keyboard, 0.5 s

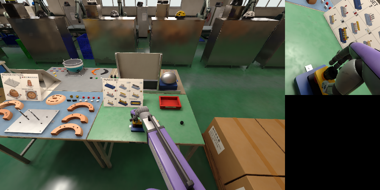R -65 780 583, 1 100 -1, -52 1 85, 41, tips 15 20 122, 21 75 123, 4 75 123, -12 76 120, -27 77 107. Base. Camera 894, 0 66 75, 100 0 0

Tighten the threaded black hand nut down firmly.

> d2 q59
